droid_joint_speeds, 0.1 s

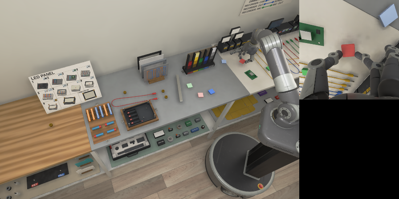R joints 42 56 -38 82 24 60 -80, 328 -608 56, 2 -8 -100, 89 -45 6, 36, tips 0 -32 176, 30 109 169, 0 27 178, -30 109 169. Torso joints 794. Base. Camera 571 852 1334, 22 -50 -84, -92 -40 0

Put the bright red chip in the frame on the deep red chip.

[-0.48, -0.70, -0.07, 0.91, 0.22, -0.95, -0.10, 0.86, 0.000, 0.000, 0.000, 0.000, 0.010, -0.010, 0.000, 0.000, 0.000, 0.000, 0.000, 0.000, -0.001, 0.000, 0.000, 0.00]
